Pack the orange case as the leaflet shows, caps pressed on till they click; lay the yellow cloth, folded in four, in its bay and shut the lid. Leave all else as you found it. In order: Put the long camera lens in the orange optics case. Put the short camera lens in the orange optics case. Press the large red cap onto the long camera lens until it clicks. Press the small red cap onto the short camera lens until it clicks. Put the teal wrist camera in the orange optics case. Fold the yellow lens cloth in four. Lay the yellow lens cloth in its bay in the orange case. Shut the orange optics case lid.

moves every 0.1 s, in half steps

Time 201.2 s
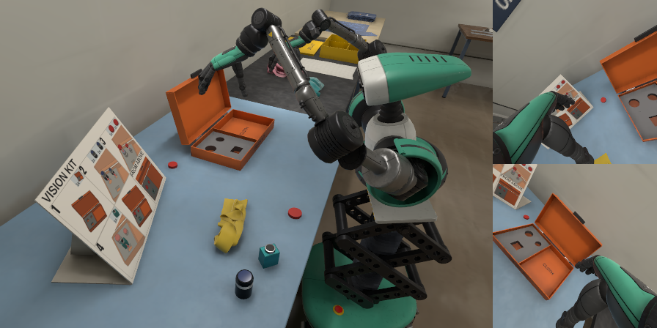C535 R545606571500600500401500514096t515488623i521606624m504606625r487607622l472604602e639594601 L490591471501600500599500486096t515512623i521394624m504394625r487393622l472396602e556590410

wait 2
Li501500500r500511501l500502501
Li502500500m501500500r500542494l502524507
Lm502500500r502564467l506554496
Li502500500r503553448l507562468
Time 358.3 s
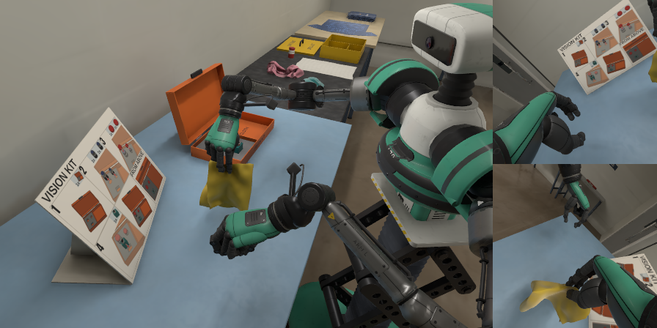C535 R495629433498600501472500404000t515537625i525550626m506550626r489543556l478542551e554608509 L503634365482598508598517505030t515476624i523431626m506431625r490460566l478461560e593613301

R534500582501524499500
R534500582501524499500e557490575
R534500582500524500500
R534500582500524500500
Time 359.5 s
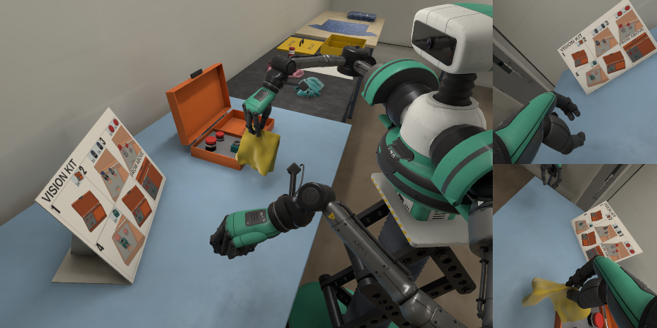C535 R517629485498600504427502432000t515537625i525550626m506551626r489543556l478542551e602586546 L503634365482598508598517505030t515476624i523431626m506431625r490460566l478461560e593613301

R534500579501524501500e584422502
R533500580501524501500e580430494
R534500582500524500500
R534500582501524499500
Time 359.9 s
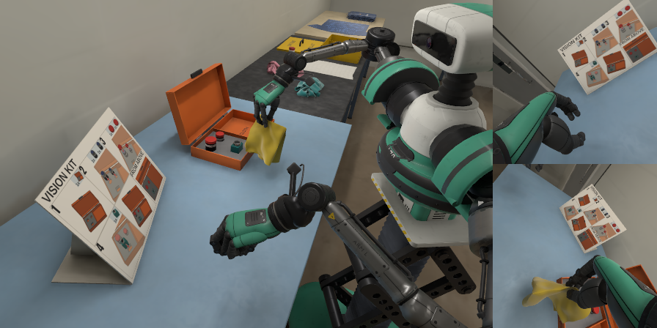C535 R523629501498600505417501445000t515537625i525550626m506551626r489543556l478542551e620570545 L503634365482598508598517505030t515476624i523431626m506431625r490460566l478461560e593613301

R534500582501522499500
R533500580501522499500
R533500580503524500500i496491497
R533498580501524501500
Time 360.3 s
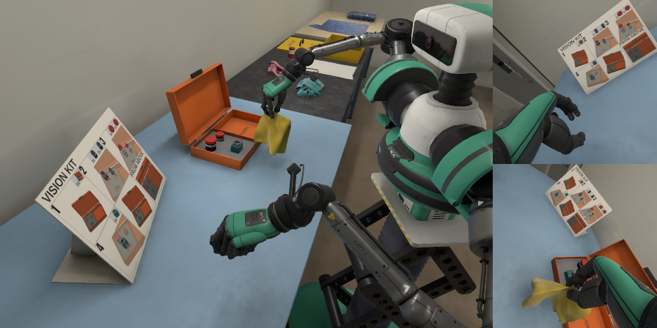C535 R531628521499600507407501462000t515537625i524550626m506550626r489543556l478542551e633562541 L503634365482598508598517505030t515476624i523431626m506431625r490460566l478461560e593613301

R534498582501524501500
R533498583503524500500
R532500582501524499500
R531500576500524500500
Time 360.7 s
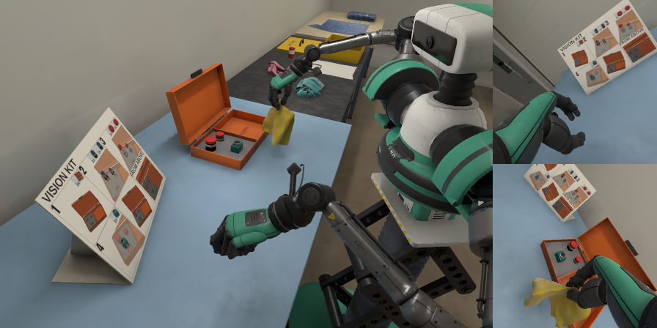C535 R539628538499600507402501479000t515537625i524550626m506550626r489543556l478542551e642559537 L503634365482598508598517505030t515476624i523431626m506431625r490460566l478461560e593613301

R526500566501520501500
R523498553503516500500
R516498539501512499500
R510500525500508500500
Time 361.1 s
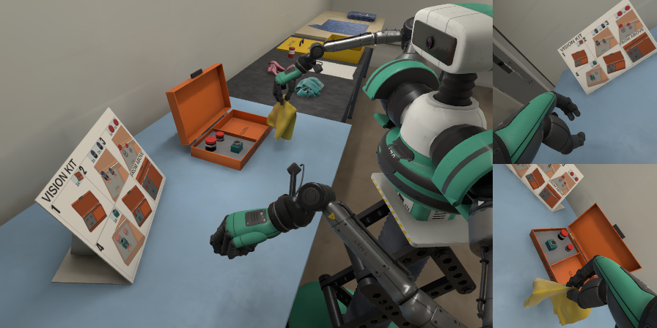C535 R543628549500600508400501490000t515537625i524550626m506550626r489543556l478542551e646558534 L503634365482598508598517505030t515476624i523431626m506431625r490460566l478461560e593613301

R505500512
hold
hold
hold
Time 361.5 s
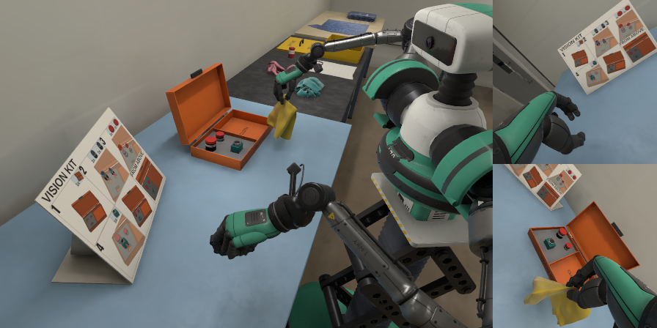C535 R544628550499600508400500491000t515537625i524550626m506550626r489543556l478542551e646558534 L503634365482598508598517505030t515476624i523431626m506431625r490460566l478461560e593613301

hold
hold
hold
hold
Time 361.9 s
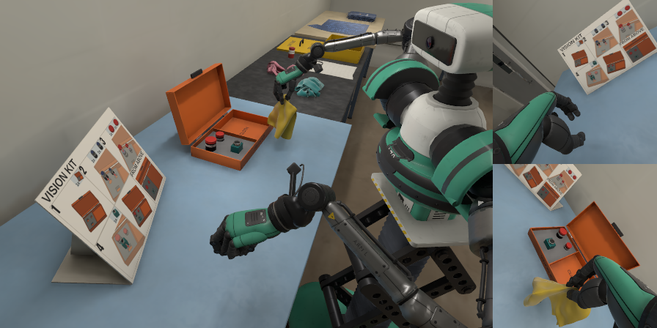C535 R544628550500600508400500491000t515537625i524550626m506550626r489543556l478542551e646558534 L503634365482598508598517505030t515476624i523431626m506431625r490460566l478461560e593613301

hold
hold
R497500503500510500500
R495504506500520500500
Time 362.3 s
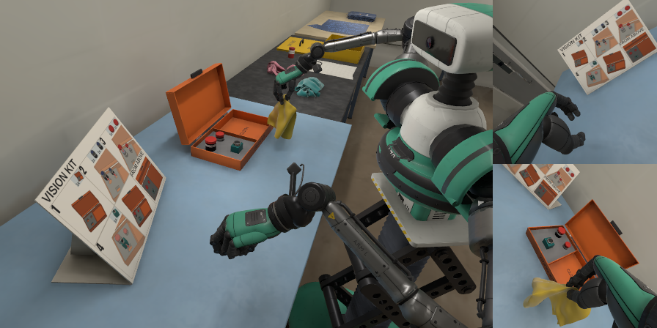C535 R543628550500600508400500496000t515537625i524550626m506550626r489543556l478542551e646557534 L503634365482598508598517505030t515476624i523431626m506431625r490460566l478461560e593613301

R492506506501530501500
R492506509501536501500
R492506509501538499500
R492508509501538499500e464460489
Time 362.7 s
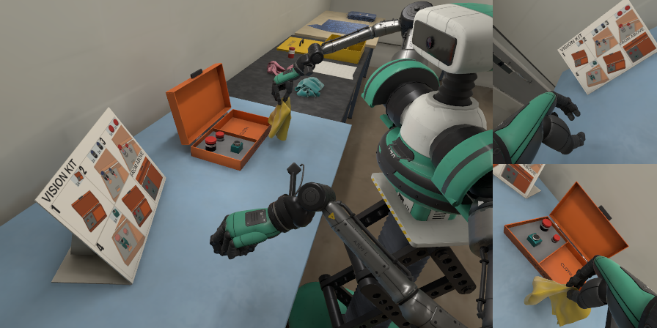C535 R541630552503600508402501521000t515537625i524550626m506550626r489543556l478542551e640548531 L503634365482598508598517505030t515476624i523431626m506431625r490460566l478461560e593613301

R489510509501540501500e472480499
R488512511501540501500
R487520512500538500500
R482532514500534500500
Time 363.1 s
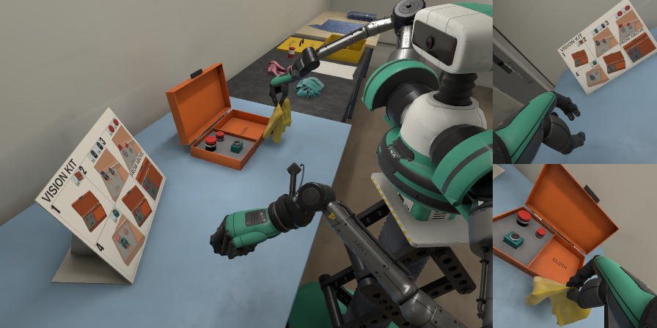C535 R539634554505600508412501548000t514537625i524550626m506550626r489543556l478542551e634545532 L503634365482598508598517505030t515476624i523431626m506431625r490460566l478461560e593613301

R470542516501520501500
R457550518
R447548523
R440540525
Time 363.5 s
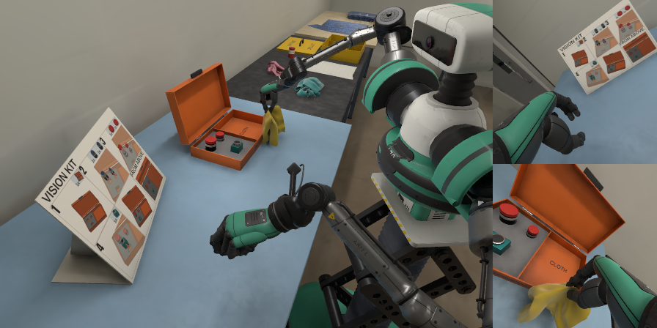C535 R529644559505600507415500553000t514537625i524550626m506550626r489543556l478542551e624554540 L503634365482598508598517505030t515476624i523431626m506431625r490460566l478461560e593613301

R439538526
R439538526
R439538526
R438540525
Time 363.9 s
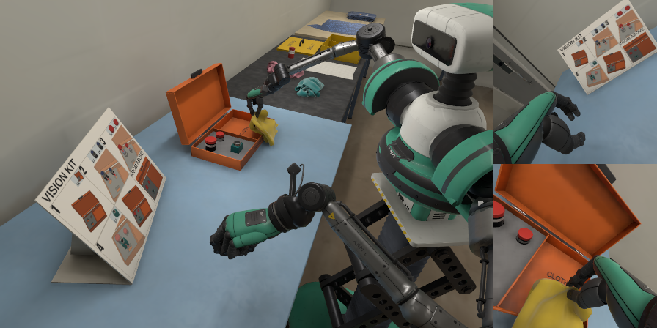C535 R518651563505600507415501553000t514537625i524550626m506550626r489543556l478542551e614568545 L503634365482598508598517505030t515476624i523431626m506431625r490460566l478461560e593613301

R438540525
R439540526
R440542525
R443544524503500503500
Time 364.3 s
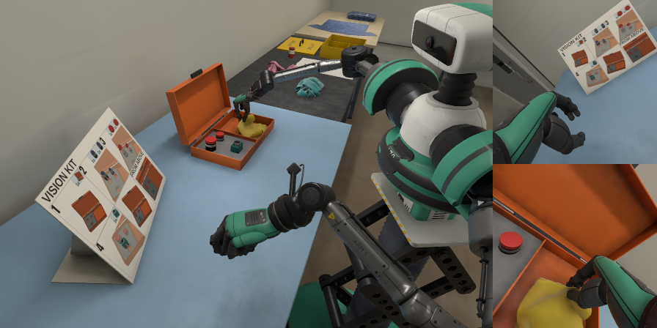C535 R503662569506600507415501553000t514537625i524550626m506550626r489543556l478542551e604587547 L503634365482598508598517505030t515476624i523431626m506431625r490460566l478461560e593613301

R451540518
R460534515
R471524512
R479518508e481536488
